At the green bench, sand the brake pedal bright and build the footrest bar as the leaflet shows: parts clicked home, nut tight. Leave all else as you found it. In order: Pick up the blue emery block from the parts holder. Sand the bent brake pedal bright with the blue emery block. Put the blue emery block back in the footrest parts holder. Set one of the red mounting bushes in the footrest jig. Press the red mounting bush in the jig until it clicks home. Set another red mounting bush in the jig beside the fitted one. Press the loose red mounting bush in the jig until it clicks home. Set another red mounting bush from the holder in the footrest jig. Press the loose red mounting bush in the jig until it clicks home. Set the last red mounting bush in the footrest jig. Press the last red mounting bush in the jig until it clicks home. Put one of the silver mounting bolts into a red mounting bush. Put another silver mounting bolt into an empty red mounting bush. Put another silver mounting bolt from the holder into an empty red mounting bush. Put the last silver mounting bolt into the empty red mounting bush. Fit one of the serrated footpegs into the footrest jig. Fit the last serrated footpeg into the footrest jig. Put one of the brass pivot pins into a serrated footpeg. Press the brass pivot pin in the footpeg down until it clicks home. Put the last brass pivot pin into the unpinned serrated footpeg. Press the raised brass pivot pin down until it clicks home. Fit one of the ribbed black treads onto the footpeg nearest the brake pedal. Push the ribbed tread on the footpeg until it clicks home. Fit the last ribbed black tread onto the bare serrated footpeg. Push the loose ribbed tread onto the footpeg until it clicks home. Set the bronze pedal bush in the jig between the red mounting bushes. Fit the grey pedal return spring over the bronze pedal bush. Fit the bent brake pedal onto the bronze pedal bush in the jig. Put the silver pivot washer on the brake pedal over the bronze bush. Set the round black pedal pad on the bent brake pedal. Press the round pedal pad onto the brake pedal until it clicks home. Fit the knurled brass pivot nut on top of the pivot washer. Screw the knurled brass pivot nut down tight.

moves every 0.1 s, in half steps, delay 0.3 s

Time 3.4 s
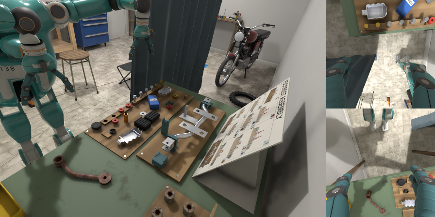C535 R405589388500600500567500574126t500425646i512574647m488574647e341520350 L475581487499600500433499426126t500575645i512426647m488426647e432527548

L480502466485502508500
L474502458480502511500e501496498
L470500450477502515500e501496498
L465496445475502516500e503502497
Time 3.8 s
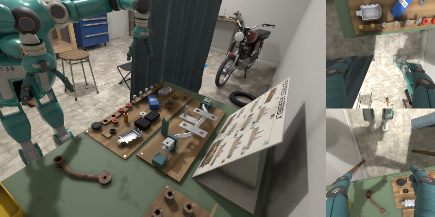C535 R405589388500600500567500574126t500425646i512574647m488574647e341520350 L473581483495600493432492427126t500575645i512426647m488426647e433528548

L461494438472502519500e503500497
L458490433470500521500e503502497
L456482426467498524500e505506495
L452476423464496527500e506504493
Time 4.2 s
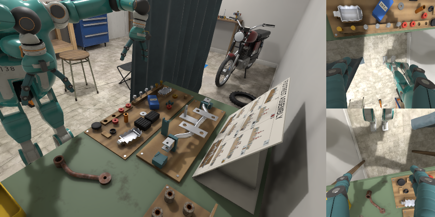C535 R405589388500600500567500574126t500425646i512574647m488574647e341520350 L465581471484596477433472431126t500575645i512426647m488426647e433528547

L453464421461492529500e503500495
L453458421463490531500e506504493
L455450422462488533500e508506494
L461442423462486535500e506502493
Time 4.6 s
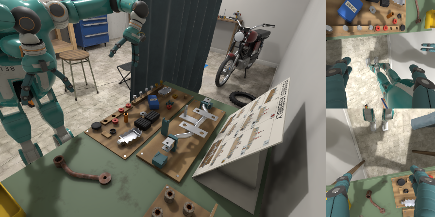C535 R405589388501600500567500574126t500425646i512574647m488574647e341520350 L456577456469585456441447439126t500575645i512426647m488426647e434529546

L468438425464482540500e506500491
L478432428466478543500e506502491
L490430431467474545500e506502491
L501434436472472549500e510504486
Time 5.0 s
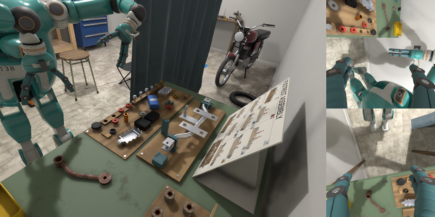C535 R405589388501600500567500574126t500425646i512574647m488574647e341520350 L445566439456559433463419454126t500575645i512426647m488426647e436530544

L512440441476470551500e510506486
L523442446480466553500e508502488
L531454453485466554500e508500486
L539474457493464556500e508498486
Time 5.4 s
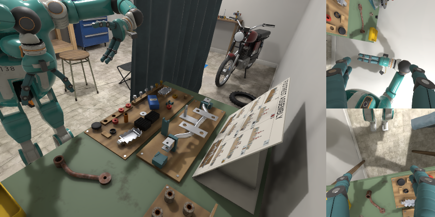C535 R405589388500600500567500574126t500425646i512574647m488574647e341520350 L443549421457522413507404472126t500575645i512426647m488426647e438531541

L546490461499464558500e508498486
L547504465505464557500e509500484
L545524471511464559500e509500484
L540540474517466560500e509496484
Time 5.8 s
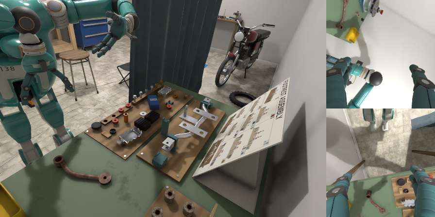C535 R405589388500600500567500574126t500425646i512574647m488574647e341520350 L450540412474502403546412486126t500575645i512426647m488426647e439530538

L532548473523466560500e510494478
L522550473529466555500e512490472
L506550477534470551500e512488472
L492554483539474548500
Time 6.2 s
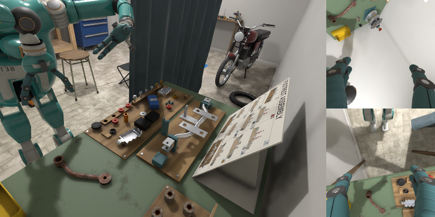C535 R405589388500600500567500574126t500425646i512574647m488574647e341520350 L461547404502508400585447498126t500575645i512426647m488426647e442530533

L477560494542478544500
L465554505543480541500
L456558517545482539500
L452552524546482535500e504476468
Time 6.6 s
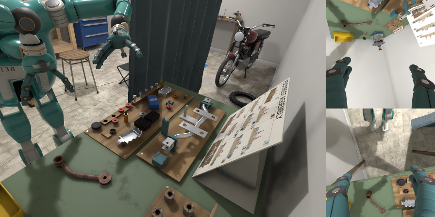C535 R405589388500600500567500574126t500425646i512574647m488574647e341520350 L461559399514538409598482508126t500575645i512426647m488426647e444527526

L458544534545480533500e502474469
L466532541543476532500e501474473
L473530547541472532500
L479516548538470527500
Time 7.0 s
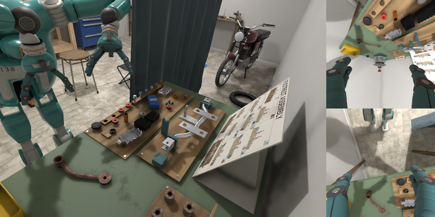C535 R405589388500600500567500574126t500425646i512574647m488574647e341520350 L453571403512566426598502518126t500575645i512426647m488426647e445524521

L479508548537470523500
L479506548535472518500
L479502546531474515500
L480498544530476512500
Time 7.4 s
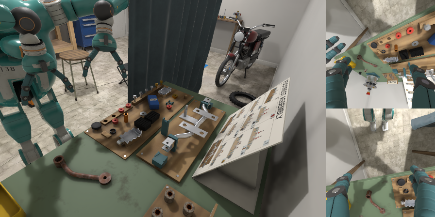C535 R405589388501600500567500574126t500425646i512574647m488574647e341520350 L446577416507589456589515544126t500575645i512426647m488426647e446519516

L483494541528480510500e497482487
L484492537525482509500e495480486
L485492531521484508500
L488494528519488505500
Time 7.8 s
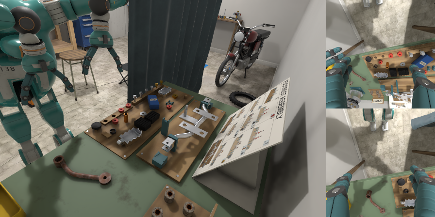C535 R405589388500600500567500574126t500425646i512574647m488574647e341520350 L441578426503598479577511563126t500575645i512426647m488426647e445516513

L492494523516490502500
L493492517512492503500
L495494511508496502500
L497498505504498501500
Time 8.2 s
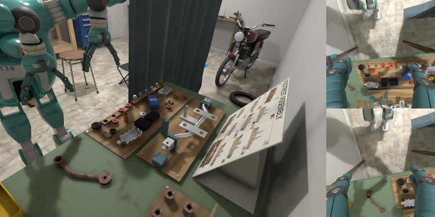C535 R405589388500600500567500574126t500425646i512574647m488574647e341520350 L439576434501600495569503572126t500575645i512426647m488426647e445513511

L498500501
hold
hold
hold
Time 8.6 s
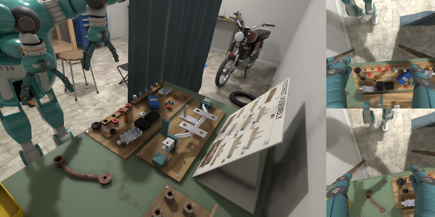C535 R405589388500600500567500574126t500425646i512574647m488574647e341520350 L438575436500600500567500574126t500575645i512426647m488426647e445513511

B503504495
B507510487
B513516478
B517521471
B521526465
B524529459
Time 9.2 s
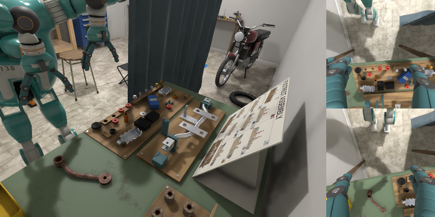C535 R405589386501600500569499573126t500425646i512574647m488574647e341520351 L440575434500600500569500573126t500575645i512426647m488426647e451513507

B526532456
B527533454
B528533453
B527532455
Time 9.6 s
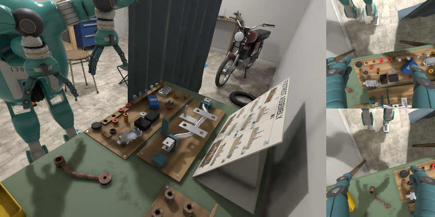C535 R412589379501600500576500564126t500425646i512574647m488574647e344520351 L451575422500600500577500564126t500575645i512426647m488426647e472513494

B525530458
B522527463
B518522469
B514517476
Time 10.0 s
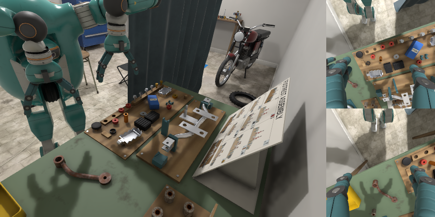C535 R419589370501600500585500553126t500425646i512574647m488574647e347520351 L463575407500600500585500553126t500575645i512426647m488426647e493513475

B509512484
B504506492
hold
hold
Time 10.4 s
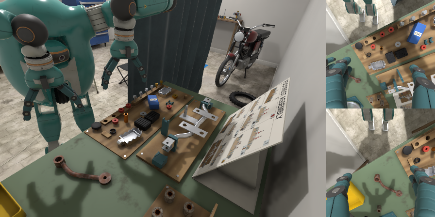C535 R422589363500600500589500546126t500425646i512574647m488574647e348520351 L470575397500600500589500546126t500575645i512426647m488426647e502513465

hold
hold
hold
hold
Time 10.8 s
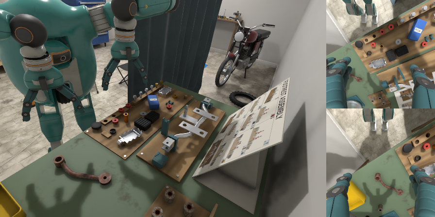C535 R421589363501600500589500545126t500425646i512574647m488574647e349520352 L470575395500600500590500545126t500575645i512426647m488426647e504513463

hold
R500498492493486496500t500506500i500494500m500494500 L508500515500486500500t500494500i500506500m500506500
R502500484488472492500t500512500i500488500m500488500 L520506532500470500500t500488500i500512500m500512500
R504514476483460487500t500511500i500489500m500489500 L530524550500458500500t500489500i500511500m500511500
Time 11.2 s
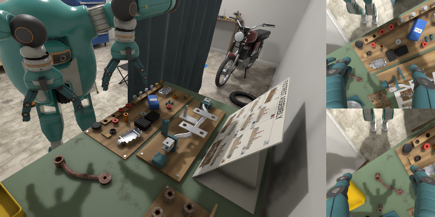C535 R422589363500600500589500545126t500425646i512574647m488574647e349520351 L470575395500600500589500545126t500575645i512426647m488426647e504513463

R505530472479452484500t500509499i500490499m500490499 L536542559500448500500t500491503i500506502m500506502
R504538470480450480500t500507500i500489500m500489500 L537550562502444501500t500502500i500501500m500501500
R504538468481450478500t500506500i500489500m500489500e454522486 L537550562500444500500t500501499i500501499m500501499
R503540468483448477500t500506500i500488500m500488500e448526484 L537550562500444500500
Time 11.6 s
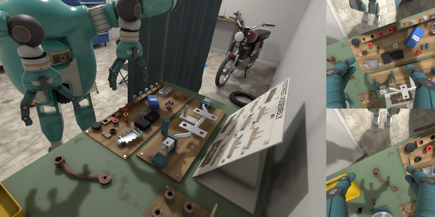C535 R423591358509599490576499565108t500437646i512562647m488562647e344521350 L475579403500600499576500565109t500563646i512438647m488438647e506514474

R503538468486448475500t500507500i500489500m500489500e444534485 L537550562500446500500t500495500i500503500m500503500
R503540468490450475500t500507500i500489500m500489500e440544486 L537552564502444501500t500477502i500517502m500517502
R504532468491452473500t500508500i500488500m500488500e442540491 L537548562500444500500t500499500i500499500m500499500
R503532472494460478500t500509500i500488500m500488500 L537550562500446500500i500495499m500495499
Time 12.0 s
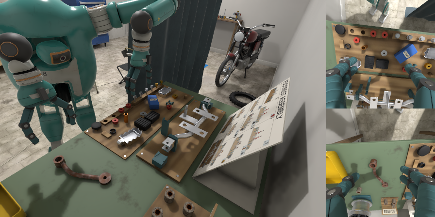C535 R424599352530594485546500589086t500445646i512548647m488548647e334528346 L483590417500600500542500591107t500563646i512439647m488439647e507518489

R502524478496468482500t500509500i500495500m500495500 L534546559500450500500t500511498
R501512488499482489500t500509500i500495500m500495500 L530538550500456500500
Rt500511500 L523530537500466500500
Rt500503499i500495499m500495499 L513516520500482500500
